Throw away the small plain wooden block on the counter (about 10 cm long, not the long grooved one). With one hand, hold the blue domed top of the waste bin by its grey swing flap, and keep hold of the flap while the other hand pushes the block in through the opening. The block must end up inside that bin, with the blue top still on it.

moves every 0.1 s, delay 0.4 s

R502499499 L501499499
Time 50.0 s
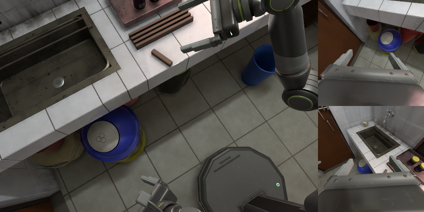C573 R515616336414552499496496600110e602639303 L482657233436575518556529578110e490551203

hold
L500497499502497500500
L497495498505493500500
L495494497509489500500
L493494495512486500500
L492493494515482499500
L492493494517478497500
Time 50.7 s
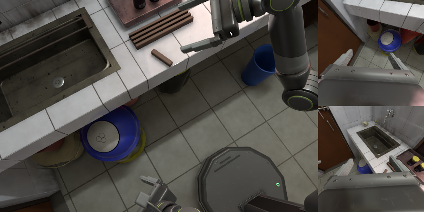C573 R515616336414552499496496600110e602639303 L481656233436575518553527580110e490551202

L493494494520476496500
L495496495523474496500e505521462
L498500496525472494500e505524468
L500502500525471492500e507532463
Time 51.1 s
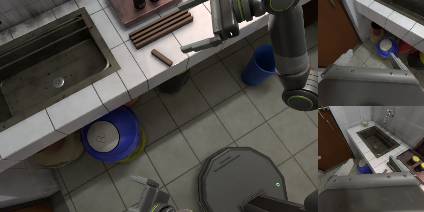C573 R515616336414552499496496600110e602639303 L477654231433573516532509594110e491554190

L503505503526472490500e508543463
L507508507527473488500
L510510511527473487500
L513511516526475485500
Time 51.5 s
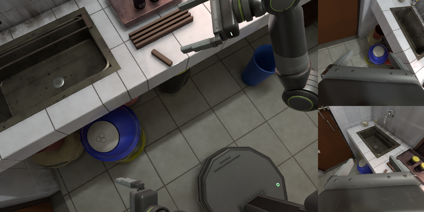C573 R515616336414552499496496600110e602639303 L475654230434573514491474596110e493563173

L516511521525477484500
L517510525523480484500
L518508527521482484500
L519506526518485485500
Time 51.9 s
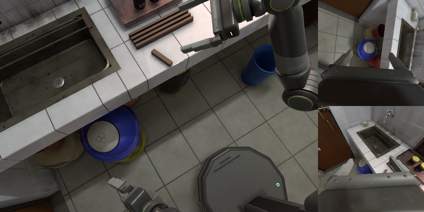C573 R515616336414552499496496600110e602639303 L478658234442579519447446566110e497584158

L518504524515488486500
L516502522512491488500
L513500518510493491500
L510500513507495494500
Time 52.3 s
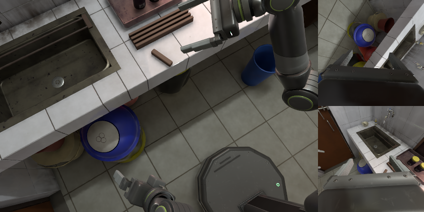C573 R515616336414552499496496600110e602639303 L485662245455584531419447527110e501607156

L506499507504498496500
L503499502
hold
hold
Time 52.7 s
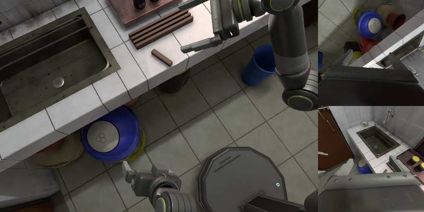C573 R515616336414552499496496600110e602639303 L491664253464585539410458508110e504622159

hold
hold
hold
L503498499
hold
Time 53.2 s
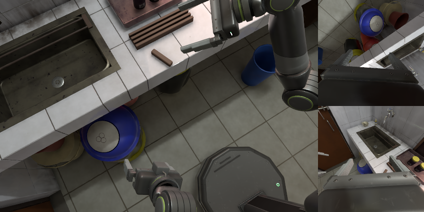C573 R515616336414552499496496600110e602639303 L492664255467585541408461505110e504624160

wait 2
R503501499500499501460 L502499504500498500460
R505503499500496501460 L504500511501497499460
R509506498499493502460 L506501522502494498460
R512510496498490503460 L508503532502491497500
R516513494497487504465 L510504542502489496463
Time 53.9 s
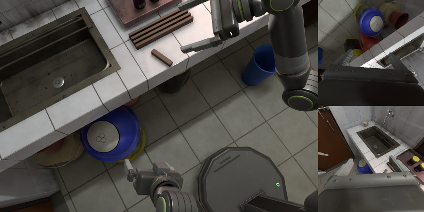C573 R515616336414552499496496600110e602639303 L492663255467585541408461506110e504623160

R520513493497485506500 L512504547502488496500
R523512493498485507500 L513504549502487496500
R525510492498485508500 L513504549503486495500
R526508491497485509500 L513504548503486495500
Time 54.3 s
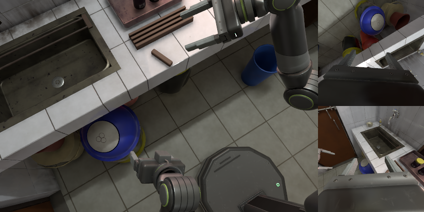C573 R517619335414549490487497599076e605642305 L494664264466585540407464496084e511646175

R527507491497486509500 L512504548502486496500
R529505492497487510500 L512504549503486496500
R531503493497487511500 L512505549503487495500
R533501493497487512500 L512505548503487495500
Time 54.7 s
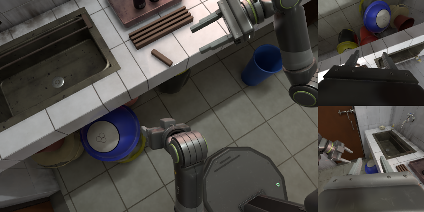C573 R526625332414540469465498594055e615649309 L499667285465586537407472477063e530668212

R533500494497488513500 L512504548503486496500
R534499494496490513500 L511504548504486496500
R534497495496491513500 L511504548504487496500
R534496496497491513500 L510506547504487496500
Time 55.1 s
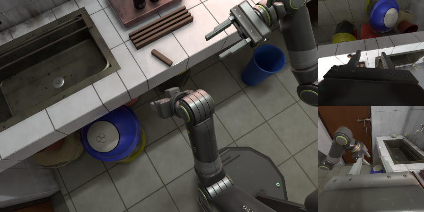C573 R539628329417525450448495585055e625655311 L504669307465588533412481458062e546669239

R533496497497492512500 L508508546503487495500
R529496498497494511500 L503513543503488496500
R524496498497495510500 L498519538503489496500
R517496498498496507500 L493523530503491497500
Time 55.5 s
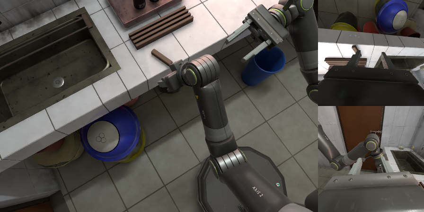C573 R553627327423506437437488576055e637660312 L510671329465589529421489440062e553663256

R511497498498498504500 L490523523503493497500
R505498498499499502500 L491518514503495498500
L493511507502497499500
L495506501
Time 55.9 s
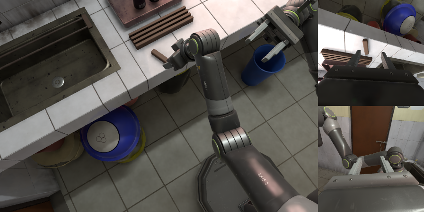C573 R566626326429491430432479571055e646663313 L512677348466590526432495426062e553654269

L497501499501499500500
hold
hold
hold
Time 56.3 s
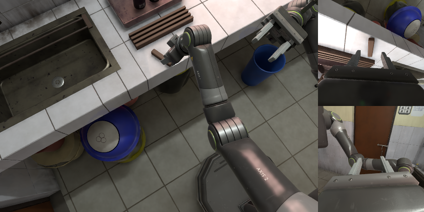C573 R569625326431487429432478570055e648664313 L510685356466591525438499422062e549649273

hold
R500499497 L499500498
hold
L499499498
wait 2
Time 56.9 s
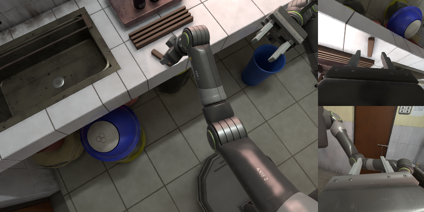C573 R569625326431487429432478570055e648664313 L509686356466591526439500421062e549649273

L500504500500500500494
L500509502
L499514503
L498517503501501500500
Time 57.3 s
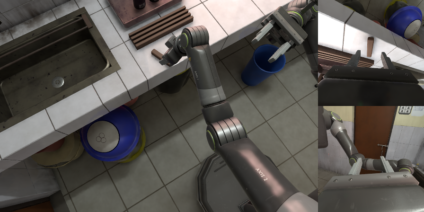C573 R569625326431487429432478570055e648664313 L508686356466591526439500421062e548649273

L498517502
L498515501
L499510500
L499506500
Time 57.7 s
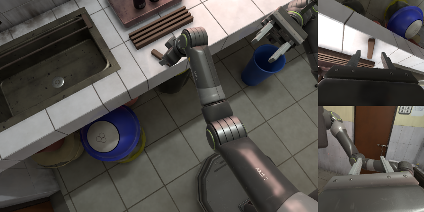C573 R569625326431487429432478570055e648664313 L508690357466591525439499421061e548648273

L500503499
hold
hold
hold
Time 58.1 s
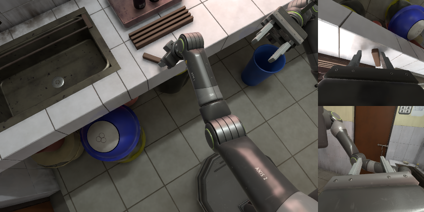C573 R569625326431487429432478570055e648664313 L507697359467591526438500421056e547648274

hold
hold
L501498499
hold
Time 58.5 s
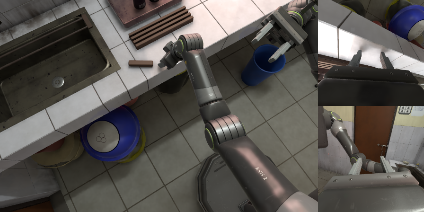C573 R569625326431487429432478570055e648664313 L507698359467590526438500421056e547647274

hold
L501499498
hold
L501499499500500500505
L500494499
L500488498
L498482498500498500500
